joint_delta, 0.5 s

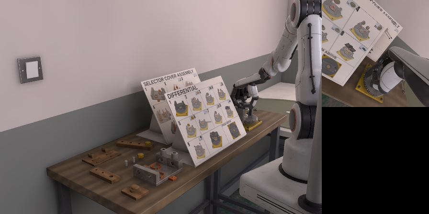R joints 43 19 108 43 49 -110, 573 -287 960, 8 2 -100, 97 24 8, 0, tips 24 51 155, 27 80 157, 9 64 99, -14 58 88, -31 58 79. Torso joints 515. Base. Camera -457 970 1457, 77 -57 -29, -60 -80 -2

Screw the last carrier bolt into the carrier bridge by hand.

R501501498500499500507t501495499i499504499m500500500r500500500l501500499 B500500500
